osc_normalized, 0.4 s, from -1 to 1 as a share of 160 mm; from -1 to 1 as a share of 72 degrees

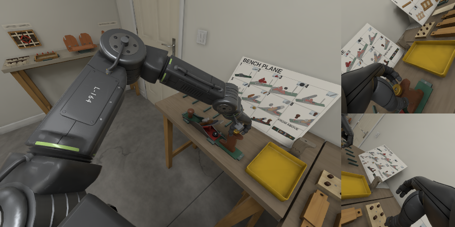R 431 -401 1041, 41 9 -91, 89 19 42, 52, tips 11 7 104, 18 72 105, 3 72 105, -8 31 50, -17 32 45. L 542 -33 972, 0 0 -100, -71 71 0, 37, tips 12 -17 105, 20 -68 106, 5 -66 106, -9 -34 55, -18 -33 50. Base. Camera 127 36 1376, 65 35 -67, 47 -88 0

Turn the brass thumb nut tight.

[0.000, 0.003, 0.001, 0.000, 0.000, 0.000, -0.28, 0.000, 0.000, 0.000, 0.000, 0.000, 0.000, 0.000, 0.000, 0.000, 0.000, 0.000, 0.000, 0.000, 0.000, 0.000, -0.067, 0.105, -0.005, 0.000, 0.000, 0.000, 0.23, 0.000, 0.000, 0.000, -0.006, 0.037, -0.002, 0.004, 0.015, -0.007, 0.000, 0.000, 0.000, 0.000, 0.000, 0.000, 0.000, 0.000, 0.000]
